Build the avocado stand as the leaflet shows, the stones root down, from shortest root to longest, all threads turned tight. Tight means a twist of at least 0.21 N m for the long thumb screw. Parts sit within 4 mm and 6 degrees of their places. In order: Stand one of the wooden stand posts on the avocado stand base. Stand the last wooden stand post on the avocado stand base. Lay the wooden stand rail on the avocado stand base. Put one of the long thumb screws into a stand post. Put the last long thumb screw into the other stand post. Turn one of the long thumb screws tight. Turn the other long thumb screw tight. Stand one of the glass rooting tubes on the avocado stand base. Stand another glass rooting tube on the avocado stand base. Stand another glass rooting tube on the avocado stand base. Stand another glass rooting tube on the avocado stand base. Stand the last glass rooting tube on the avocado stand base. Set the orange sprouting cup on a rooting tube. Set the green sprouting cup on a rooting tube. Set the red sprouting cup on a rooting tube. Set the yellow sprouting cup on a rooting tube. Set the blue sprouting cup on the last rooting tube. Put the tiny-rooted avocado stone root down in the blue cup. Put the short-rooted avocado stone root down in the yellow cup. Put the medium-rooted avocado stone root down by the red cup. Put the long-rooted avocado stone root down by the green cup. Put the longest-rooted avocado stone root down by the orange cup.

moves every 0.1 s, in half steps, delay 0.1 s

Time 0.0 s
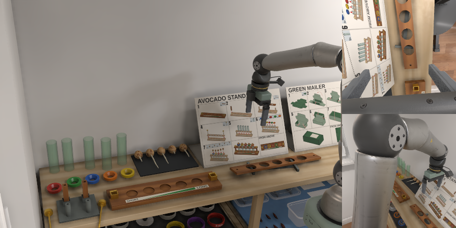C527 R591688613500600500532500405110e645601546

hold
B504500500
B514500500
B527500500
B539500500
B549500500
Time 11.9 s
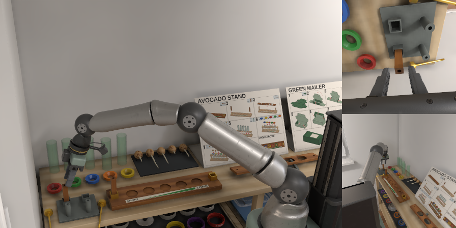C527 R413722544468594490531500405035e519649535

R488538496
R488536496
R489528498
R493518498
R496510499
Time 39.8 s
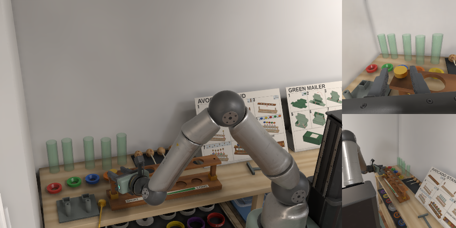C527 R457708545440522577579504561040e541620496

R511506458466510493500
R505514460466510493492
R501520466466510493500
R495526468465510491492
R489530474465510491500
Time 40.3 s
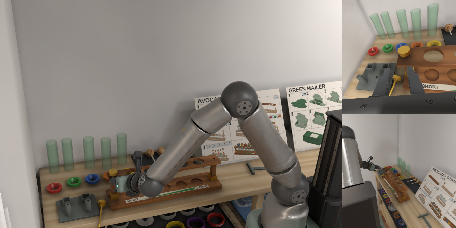C527 R459712533450553569586518549021e549614498

R487534481466510493493
R485538486464510494500
R482538492464510494500
R480538497465508491500
R480538503465508491500
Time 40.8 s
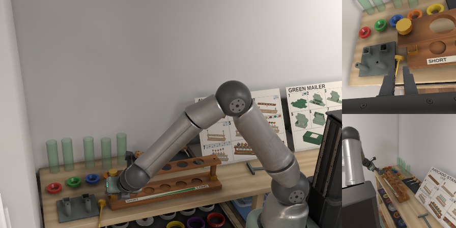C527 R454722529460576551591525533014e544617505

R480538509466510493500
R479534512466510493500
R480532516464510494500
R481530519466510493500
R482530521468508492500
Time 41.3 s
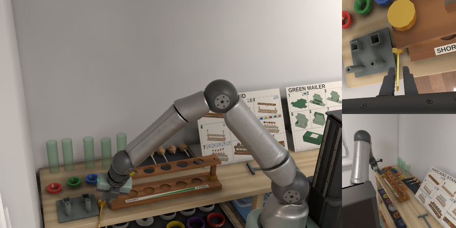C527 R449731533469590529595527516014e539621517

R484528521473506495500
R491522516482504498500
R494516506493502498500
R496510501
hold
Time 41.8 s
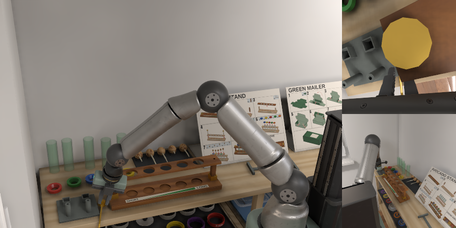C527 R446737536474595514596526508014e534628531

hold
hold
R497510503498500501500
R493520505
R491528505
R492528503
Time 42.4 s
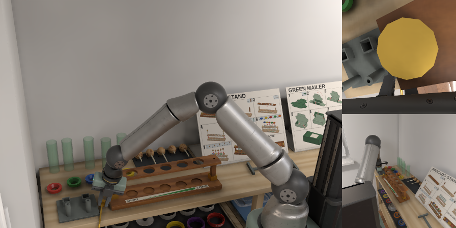C527 R445739537473595514596526507014e533629532

R495522504
R497512503
hold
R500502500
R500500500499498498486
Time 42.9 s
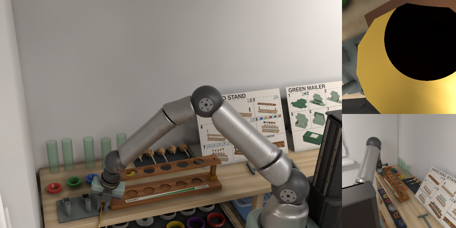C527 R444744538473595514596526507014e531632532

hold
R501502502500500500500
hold
R500498500
R500490500
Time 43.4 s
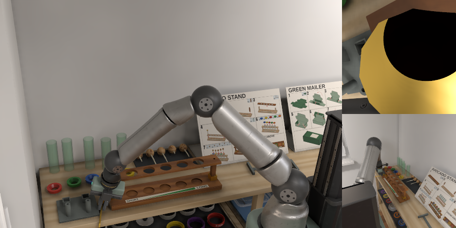C527 R444744538473595513596526508005e531632533

R499474498501498502500
R501452496505492507500
R504434494508486512500
R507422491510480517500
R510416492514476521500
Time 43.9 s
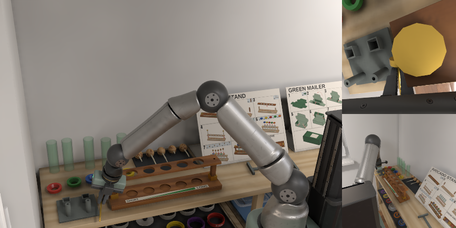C527 R444734537468594515594530515005e536626531

R514416493514476522500
R520420495514476522500
R525422499514474521500
R530424502512474521500
R536428504512476523500
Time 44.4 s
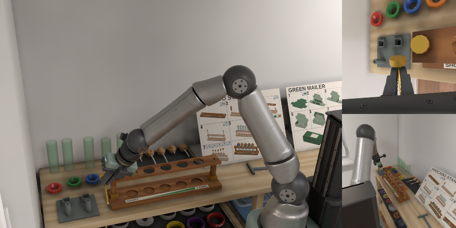C527 R450710536444581516578546543005e559609525

R538434506514476522500
R541438509514476521500
R543444512511476519500
R545448512512478521500
R547452513514478521500
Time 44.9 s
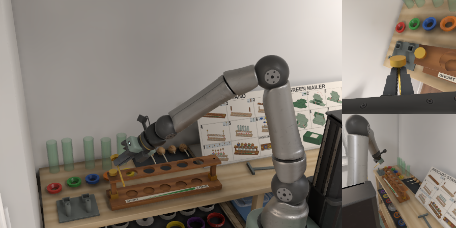C527 R460694537427567510557553563005e577602522

R551454512513476519500
R555456518514476521500
R560460519512474521500
R563462522512474521500
R564466524514476522500
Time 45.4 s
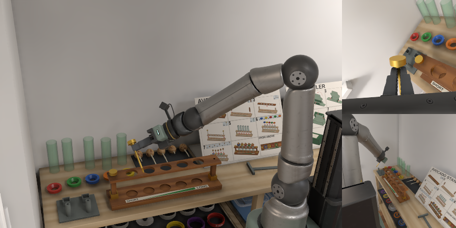C527 R477680542413549498527552581005e595599509

R564468524514476522500
R564472526512474523500
R567476527512474523500
R568480529514474522500
R568482529514474522500
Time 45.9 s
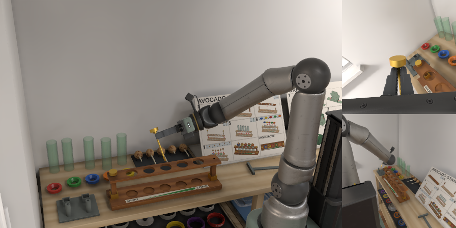C527 R495672549407530481495542590005e598599507

R566486532512474523500
R566490532512474523500
R566496532512476523500
R567498533514476522500
R565502534514474522500
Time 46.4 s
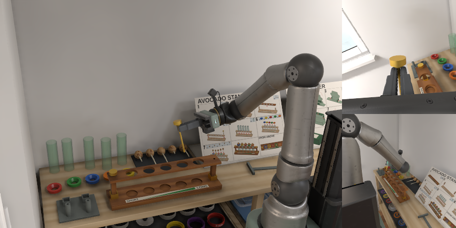C527 R515669556409514462466526590005e596599520

R563506535514474522500
R564510537514474521500e499518585
R567516538512474521500e504522588
R567526546511480519500e506528589
R569536552509486514500
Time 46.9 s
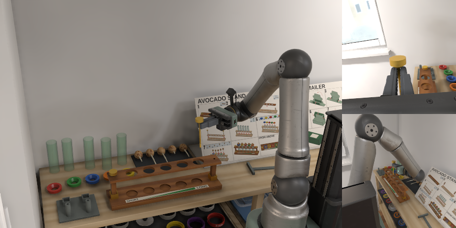C527 R533672566419502442442505581005e596605543

R564548554505492507500
R552562556501496502500
R534566547e528544577
R519560536e540540564
R507546521e535532545
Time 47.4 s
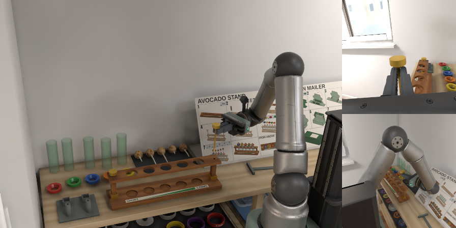C527 R547687579422500437437500578005e602615564

R500532511e523520528
R499516503e511510513
hold
R500502500
hold
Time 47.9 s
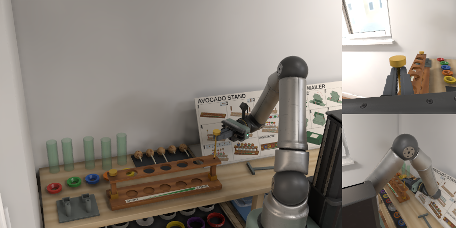C527 R548693582422500438438500578005e605618568

hold
R500500500
R500504500501500502500
R500508500
R500510500
R500510500
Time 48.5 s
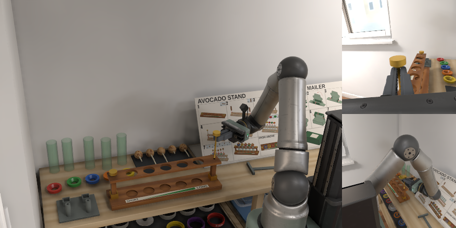C527 R548694582422500438438499578005e605619569

R500508500
hold
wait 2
R500502500
R500506500
R502508499
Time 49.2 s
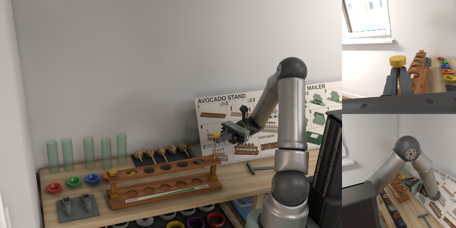C527 R548696582422500438438499578005e605620570

R501508497
R499508498
R500506500
hold
hold
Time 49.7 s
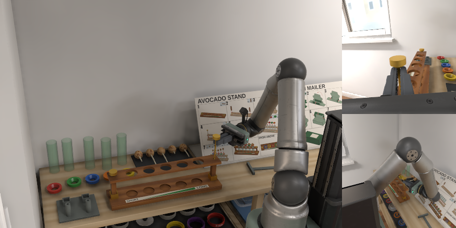C527 R548698581422500438438499578005e605621571

hold
R500508500497500499500
R498518501
R498532501
R500542500
